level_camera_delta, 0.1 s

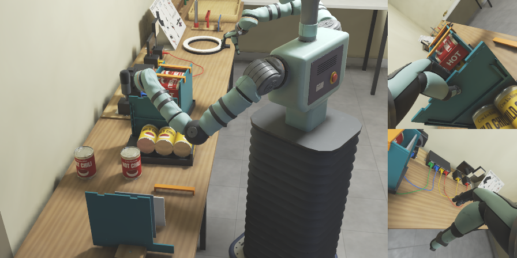R 167 905 2156, 0 100 0, -73 0 68, 81, tips 13 -10 103, 18 89 104, 3 90 105. L -165 968 1755, -2 99 13, -13 12 -98, 0, tips 13 -34 104, 18 -45 105, 5 -46 105. Base. Camera 1177, 0 53 85, 100 1 0

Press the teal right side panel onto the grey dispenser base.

R500500500500500500500 L500502500t505461473i498528481m499516491 B500500500
